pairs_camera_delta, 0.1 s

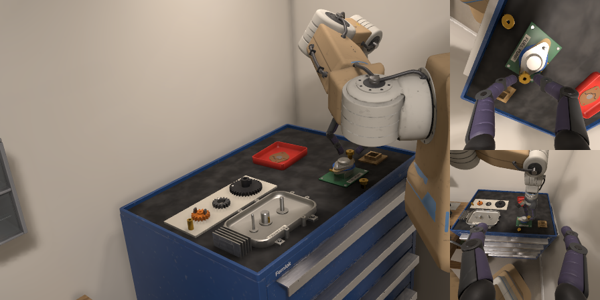R 465 -179 1096, -59 28 76, 67 -35 65, 126, tips 0 -74 146, 0 74 147. L 324 -3 1381, 9 92 39, -99 4 15, 28, tips 0 23 146, 0 -22 146. Base. Camera 634, -10 -92 -39

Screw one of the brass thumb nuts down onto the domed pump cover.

R: position x=+0 y=+0 z=+0 | L: position x=+0 y=+0 z=+0 rotation rx=-2.9 ry=-27.3 rz=-11.7 grip=+1 thumb thumb_x=+0 thumb_y=+1 thumb_z=+0 index index_x=+0 index_y=+0 index_z=-1 | base forward=+0 left=+0 turn_left=+0.0
